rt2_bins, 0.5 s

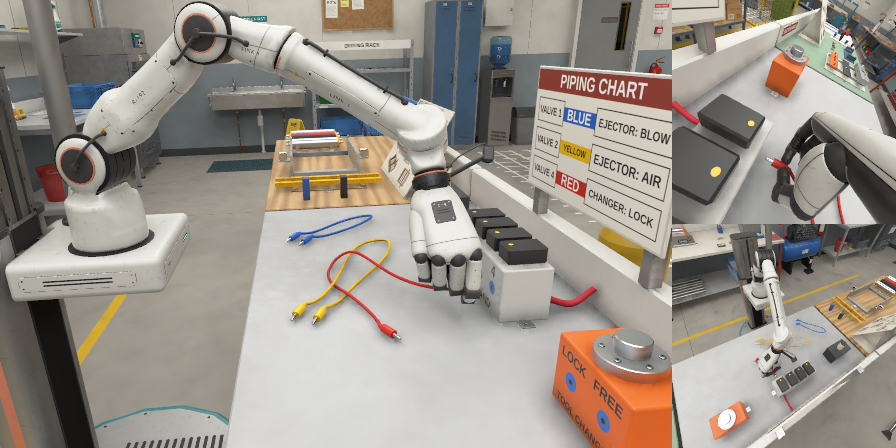R 740 -260 40, 15 17 -97, -3 -98 -18, 0, tips 25 53 154, 26 80 156, 9 64 89, -15 60 79, -32 59 72. Base. Camera 462 -1025 460, 7 94 -34, 100 -9 -3

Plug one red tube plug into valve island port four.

0 139 127 128 128 128 128 255 128 128 128 128 128 128 128 128 128 128 128 128 128 128 128 128 128 128
